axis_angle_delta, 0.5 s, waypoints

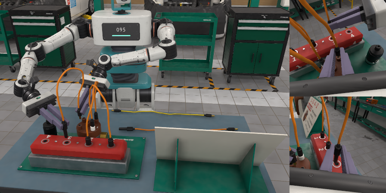R 721 -183 195, 53 77 -34, 82 -57 -1, 19. L 603 -142 186, 74 -35 -57, -42 -91 1, 15. Base. Camera 1578 148 759, -89 -1 -46, -1 100 -1

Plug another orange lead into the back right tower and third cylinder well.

right position: 1.0 0.2 -0.8; rotation: -0.13 -0.51 -0.85 0.5; gripper: 0.0
left position: 1.3 -0.2 -1.2; rotation: 0.16 -0.73 0.66 0.6; gripper: 0.0
base: 0.0 0.0 0.0
